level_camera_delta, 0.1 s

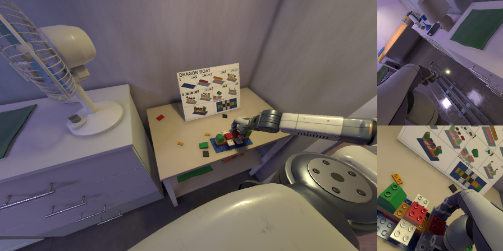R 258 530 419, 0 100 0, -27 0 96, 28, tips 15 24 125, 24 67 126, 6 67 126, -10 43 56, -22 42 51. L -344 79 41, -1 100 -6, 100 2 4, 96, tips 15 12 123, 21 -106 124, 4 -106 125, -13 -107 122, -28 -104 102. Base. Head -29 48. Camera 601, 0 74 67, 100 0 0

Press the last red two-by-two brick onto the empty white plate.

R501501499500500500509t500494500i500508500m500508500r500500501l501499501 L500500500 E500500
